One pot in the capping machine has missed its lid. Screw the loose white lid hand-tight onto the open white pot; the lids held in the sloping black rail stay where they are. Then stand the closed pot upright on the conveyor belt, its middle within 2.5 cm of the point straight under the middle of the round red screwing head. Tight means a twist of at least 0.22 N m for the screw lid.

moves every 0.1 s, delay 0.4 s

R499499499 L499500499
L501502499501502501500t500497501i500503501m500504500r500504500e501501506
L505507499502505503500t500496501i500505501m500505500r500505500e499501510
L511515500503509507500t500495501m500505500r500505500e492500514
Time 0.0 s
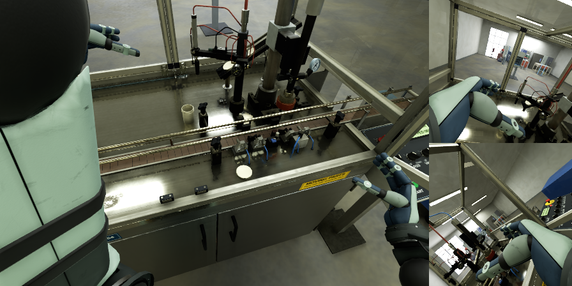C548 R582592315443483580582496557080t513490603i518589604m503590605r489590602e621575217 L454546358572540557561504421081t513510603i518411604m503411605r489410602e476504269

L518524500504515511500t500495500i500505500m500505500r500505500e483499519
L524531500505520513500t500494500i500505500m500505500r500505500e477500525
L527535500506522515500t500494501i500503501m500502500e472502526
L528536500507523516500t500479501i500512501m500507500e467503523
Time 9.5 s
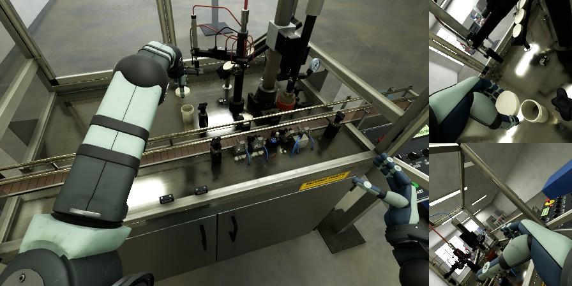C548 R581593314443483580582496557080t513490603i518589604m503590605r489590602e621575216 L470617423500600500507500400049t513494605i518432606m503432605r490437602e469550328

hold
hold
L499499499e495502501
Le490500501
Le489500502
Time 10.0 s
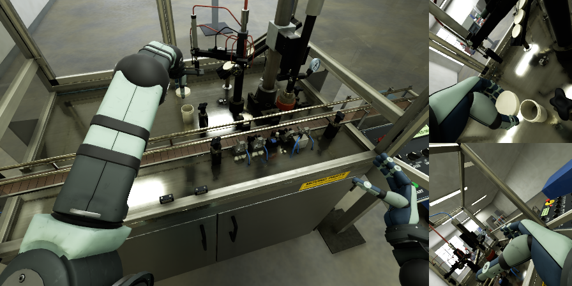C548 R581593314443483580582496557080t513490603i518589604m503590605r489590602e621575216 L470617423500600500507500400049t513494605i518432606m503432605r490437602e469550328

Le490501502
Le491502502
Le491504503
L500498499e491505503
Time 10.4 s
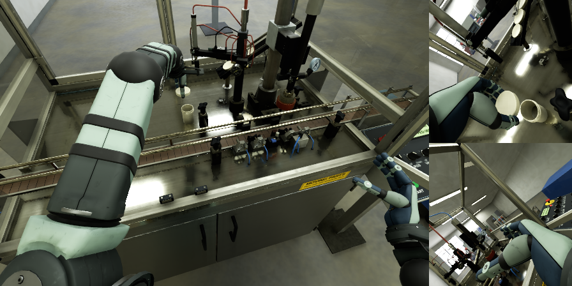C548 R581592314443483580582496557080t513490603i518589604m503590605r489590602e621575216 L470617423500600500507500400049t513494605i518432606m503432605r490437602e465548328

Le492506503
L500502498
L500508498
L501516497
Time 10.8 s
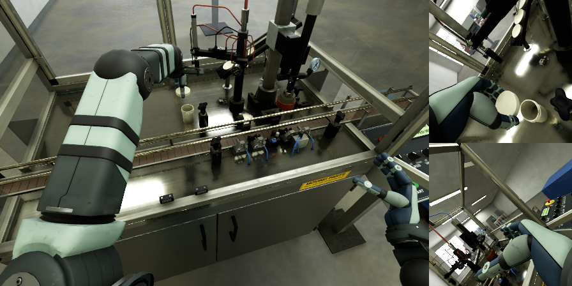C548 R581592314443483580582496557080t513490603i518589604m503590605r489590602e621575216 L470617423500600500507500400049t513494605i518432606m503432605r490437602e461548328

L502523497
L503528497
L502528498
L501523498
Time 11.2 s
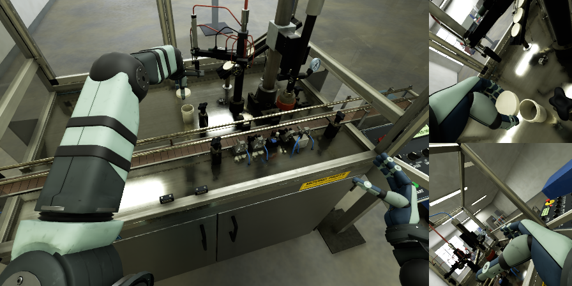C548 R581592314443483580582496557080t513490603i518589604m503590605r489590602e621575216 L471621422500600500507500400049t513494605i518432606m503432605r490437602e460551329

L500516498
L500510497
L500507498
L500505498
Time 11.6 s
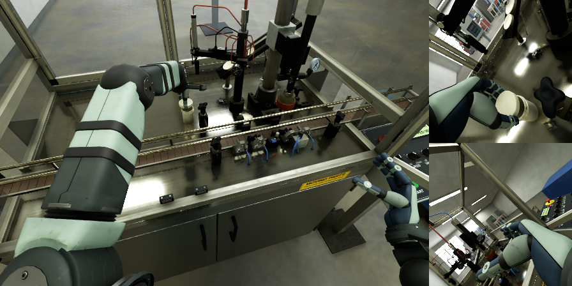C548 R581592314443483580582496557080t513490603i518589604m503590605r489590602e621575216 L472632422500600500507500400049t513494605i518432606m503432605r490437602e461556331

L499505498
L499504499
hold
L500504498500505500500
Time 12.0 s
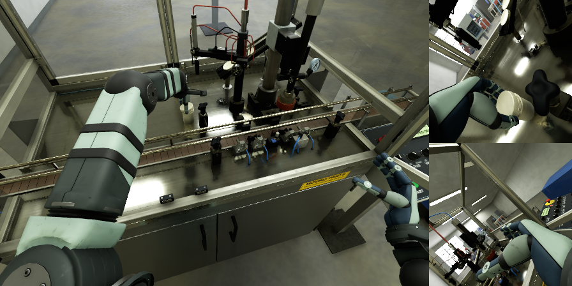C548 R581592314443483580582496557080t513490603i518589604m503590605r489590602e621575216 L472636422500600500507500400049t512494605i518432606m503432605r490437602e461559332

L500503498500512500500
L498502499501516501500
L499500499501519500500
L499500498500518500500
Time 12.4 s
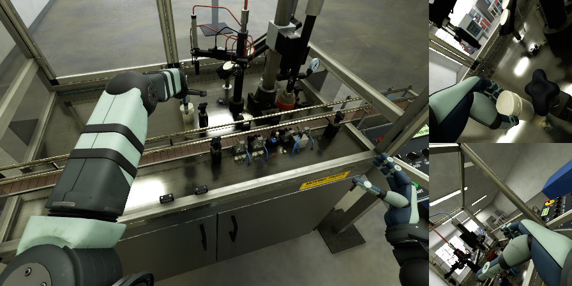C548 R581592315443483580582496557080t513490603i518589604m503590605r489590602e621575217 L472637422501600500504500400049t513494605i518432606m503432605r490437602e460560332

L499500498500516500500
L499500498500510500500
hold
L500496498
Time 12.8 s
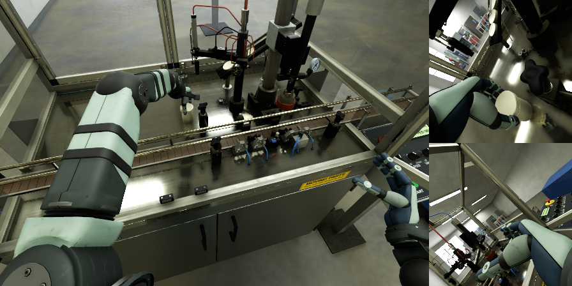C548 R581592314443483580582496557080t513490603i518589604m503590605r489590602e621575216 L472637422500600501478501402049t513494605i518432606m503432605r490437602e456560332

L500490498
L499480498
L499470498
L499463498
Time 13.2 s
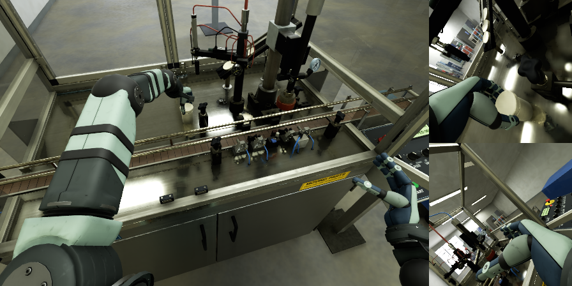C548 R581592314443483580582496557080t513490603i518589604m503590605r489590602e621575216 L472637422500600500470500405049t513494605i518432606m503432605r490437602e454561332

L499459498
L500458497i499506499m501503499
L501459496
L505461490499498500500
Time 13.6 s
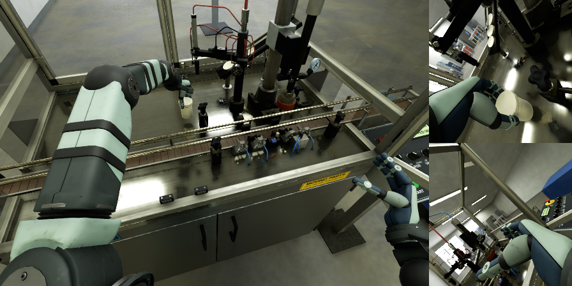C548 R581592314443483580582496557080t513490603i518589604m503590605r489590602e621575216 L472628422500600500470500405049t513494605i518432606m503432605r490437602e453556331

L512465481499496500500
L520476470500494500500e505465480
L526487461500492500500
L528494457500492501500
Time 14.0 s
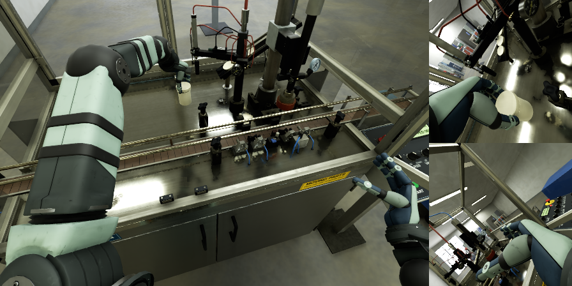C548 R581592314443483580582496557080t513490603i518589604m503590605r489590602e621575216 L472608420500600500471500404049t513494605i517432605m504432605r490437602e453543326

R499500499 L529498458500491501500
R495503501 L530500458499491500500
R489506503499501500500 L529500458499491500500
R478512507498502499500 L528500458500491500500
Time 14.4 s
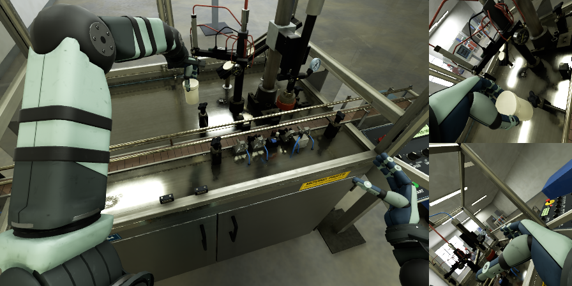C548 R581592314443483580582496557080t513490603i518589604m503590605r489590602e621575216 L483601405500600500482500402049t513494605i517432605m504432605r490437602e456527316

R467518511498502499500e489527537 L528500458500491500500
R459523513498503499500e484544536 L528501458499491500500
R455525514497503499500e477556531 L528502459499491500500
R454526515497503499500e471558527 L527504460499492500500
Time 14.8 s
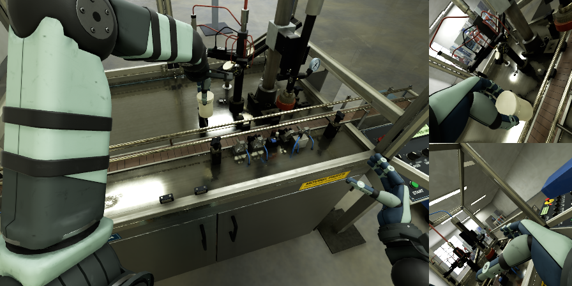C548 R578595316444484581582497557080t513490603i518589604m503590605r489590602e620576219 L494601389500600500494500400049t513494605i517432605m504432605r490437602e461520309

R454526515497503499500e464558522 L525508461499493500500
R454526514496503499500e458557516 L523512464500493500500
R454526514496504498500e452555511 L521515467500494500500
R458524514497503498500e451547505 L519516470499495500500t499490500m500503500
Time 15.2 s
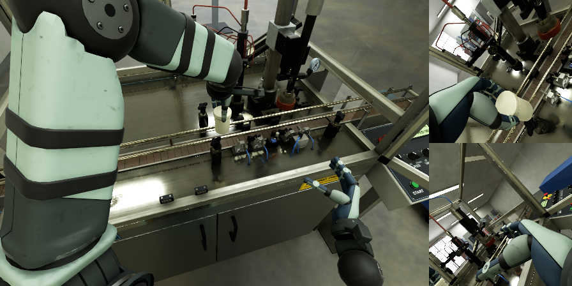C548 R558607323447489584585498553080t513490603i518589604m503590605r489590602e610601237 L508602369500600500509500400049t513494605i517432605m504432605r490437602e474514297

R462522512498502499500e453539499 L516516474499495500500e517507500
R472516508498502500500e464528496 L512512481e511507503
R483509504e478515498 L507506488500499500500
R492504501 L503503494500499500500
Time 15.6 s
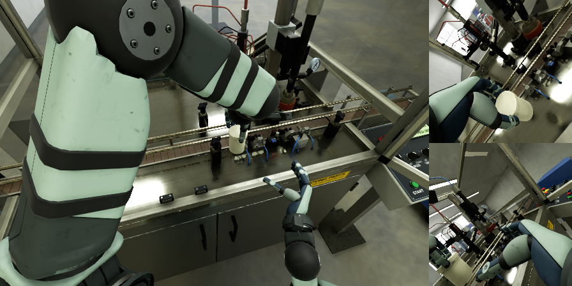C548 R539618330451494587587499549080t513490603i518589604m503590605r489590602e589624242 L518608354500600500519500402049t513494605i517432605m504432605r490437602e484515292

hold
L500499499
hold
Lt502490499
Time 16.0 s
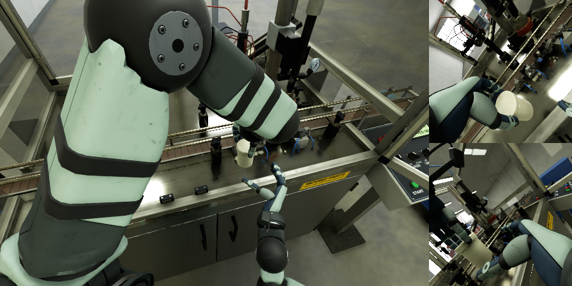C548 R530624333453496588588500547080t513490603i518589604m503590605r489590602e578633241 L522612349500600500522500403049t512494605i517432605m504432605r490437602e488517292

hold
hold
R499499498 L499499500
hold
hold
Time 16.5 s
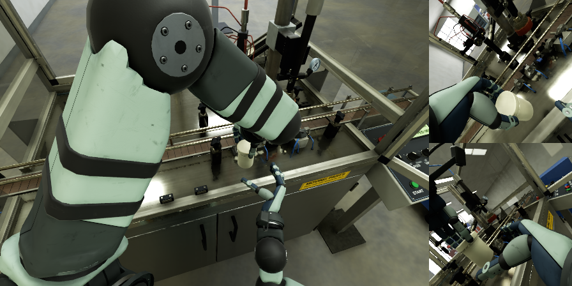C548 R530624333453496588588500547080t513490603i518589604m503590605r489590602e578633241 L522612348500600500522500403049t512494605i517432605m504432605r490437602e487517292

R499499499
hold
R499499501t500503501i500497501m500497500r500497500
R497499504t500505501i500495501m500495500r500495500
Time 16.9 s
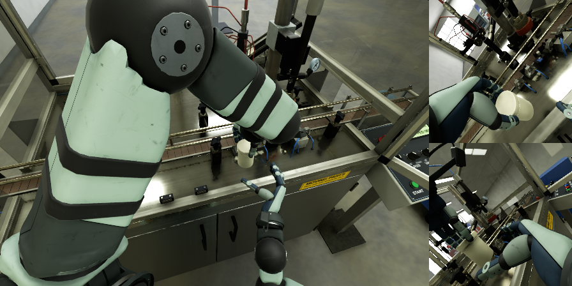C548 R530623333453496588588500547080t513490603i518589604m503590605r489590602e578633241 L522612349500600500522500403049t513494604i517432605m504432605r490437602e487517292

R493498510m500495500r500495500
R489497518t500504500i500495500m500495500r500495500
R486496523t500506500i500495500m500495500r500495500
R484496526i500495500m500495500r500495500
R485496526t500506500i500495500m500495500r500495500
